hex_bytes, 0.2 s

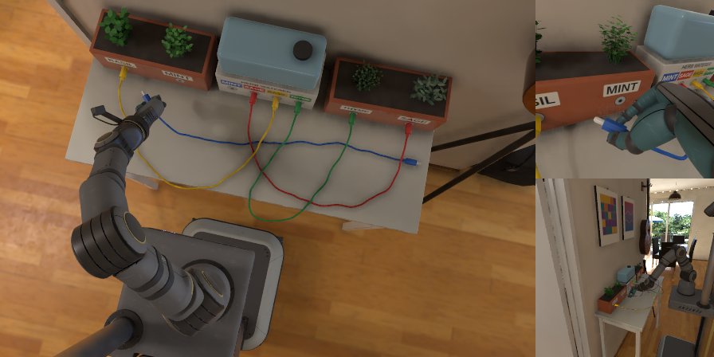R -276 1044 337, -29 83 48, 86 0 51, 5, tips 13 26 104, 13 50 105, 6 38 53. Base. Camera 1138, 2 99 14, 100 -2 0

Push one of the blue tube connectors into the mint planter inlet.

7CE88F7E96FB7E997BFFF8008008008008008008007FD80E800800800
